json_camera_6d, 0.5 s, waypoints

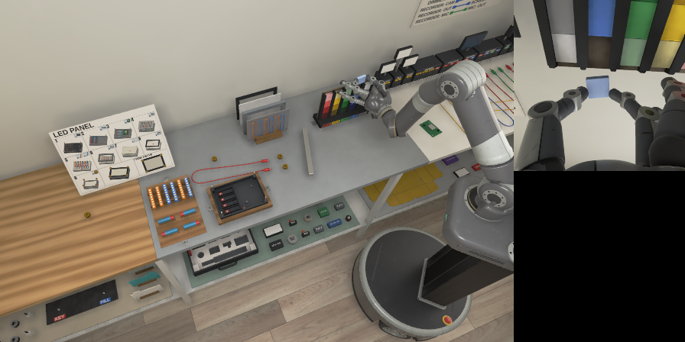R 477 -405 1567, -37 -80 47, -93 32 -19, 36, tips 0 -32 176, 30 109 168, 0 27 178, -30 110 169. Base. Camera 1334, 0 -54 -84
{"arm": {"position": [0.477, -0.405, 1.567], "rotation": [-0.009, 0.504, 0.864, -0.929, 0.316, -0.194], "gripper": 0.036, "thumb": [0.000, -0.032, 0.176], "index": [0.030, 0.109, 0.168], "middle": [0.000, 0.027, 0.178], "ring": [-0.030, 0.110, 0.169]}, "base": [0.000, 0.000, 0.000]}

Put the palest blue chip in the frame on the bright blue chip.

{"arm": {"position": [0.476, -0.401, 1.580], "rotation": [-0.030, 0.489, 0.872, -0.932, 0.301, -0.201], "gripper": 0.021, "thumb": [0.000, -0.028, 0.175], "index": [0.030, 0.109, 0.169], "middle": [0.000, 0.022, 0.177], "ring": [-0.030, 0.109, 0.169]}, "base": [0.000, 0.000, -0.001]}
